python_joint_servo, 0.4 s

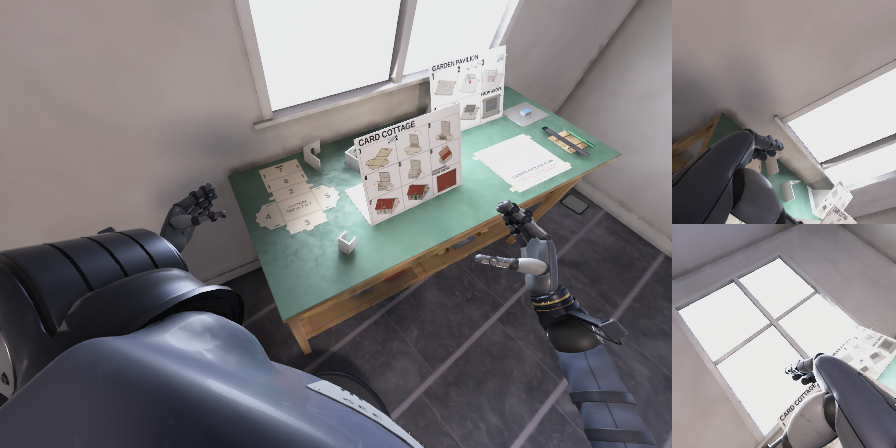R joints 13 33 -31 93 -17 35 131, 511 -69 342, -4 99 11, 92 -1 39, 96, tips 15 -12 123, 21 106 124, 4 106 125, -13 107 122, -28 104 102. L joints -39 1 53 115 117 -34 14, 298 491 293, 91 -41 7, -42 -89 18, 96, tips 15 12 123, 21 -106 124, 4 -106 125, -13 -107 122, -28 -104 102. Torso joints 866. Base. Head 32 55. Camera 112 38 767, 49 31 -82, 53 -85 0
right.servo_j([0.225, 0.570, -0.548, 1.626, -0.301, 0.615, 2.284])
right.gripper.move(0.096)
right.move_thumb(0.015, -0.012, 0.123)
right.move_index(0.021, 0.106, 0.124)
right.move_middle(0.004, 0.106, 0.125)
right.move_ring(-0.013, 0.107, 0.122)
right.move_little(-0.028, 0.104, 0.102)
left.servo_j([-0.689, 0.012, 0.927, 2.008, 2.040, -0.593, 0.241])
left.gripper.move(0.096)
left.move_thumb(0.015, 0.012, 0.123)
left.move_index(0.021, -0.106, 0.124)
left.move_middle(0.004, -0.106, 0.125)
left.move_ring(-0.013, -0.107, 0.122)
left.move_little(-0.028, -0.104, 0.102)
torso.move(0.866)
base.move(0.000, 0.000, 0.000)
head.move(0.564, 0.956)

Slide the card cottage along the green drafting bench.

right.servo_j([0.222, 0.571, -0.546, 1.630, -0.301, 0.613, 2.284])
left.servo_j([-0.689, 0.010, 0.928, 2.008, 2.042, -0.594, 0.240])
base.move(0.013, 0.002, 0.262)
